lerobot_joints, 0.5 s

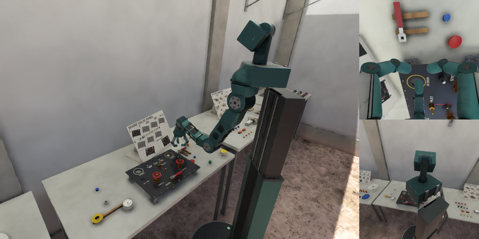R joints 48 18 91 -20 -74 -150, 360 -363 116, 0 1 -100, -19 98 1, 34, tips 0 -26 136, 22 13 136, -22 13 137. Torso joints 796. Base. Camera 395 870 899, -2 -91 -42, -100 1 4
{"j1.pos": 47.9, "j2.pos": 17.8, "j3.pos": 91.0, "j4.pos": -19.9, "j5.pos": -74.3, "j6.pos": -149.5, "grip.pos": 23, "thumb_x.pos": 0.0, "thumb_y.pos": -25.6, "thumb_z.pos": 136.5, "index_x.pos": 22.1, "index_y.pos": 12.7, "index_z.pos": 136.5, "middle_x.pos": -22.0, "middle_y.pos": 12.7, "middle_z.pos": 136.7, "t1.pos": 796.0, "forward.pos": 0.0, "left.pos": 0.0, "turn_left.pos": 0.0}

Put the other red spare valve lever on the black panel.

{"j1.pos": 55.4, "j2.pos": 26.4, "j3.pos": 64.8, "j4.pos": -15.9, "j5.pos": -54.0, "j6.pos": -154.7, "grip.pos": 23, "thumb_x.pos": 0.0, "thumb_y.pos": -25.2, "thumb_z.pos": 136.5, "index_x.pos": 21.2, "index_y.pos": 12.4, "index_z.pos": 136.4, "middle_x.pos": -21.1, "middle_y.pos": 12.3, "middle_z.pos": 136.6, "t1.pos": 796.0, "forward.pos": 0.0, "left.pos": 0.0, "turn_left.pos": 0.0}
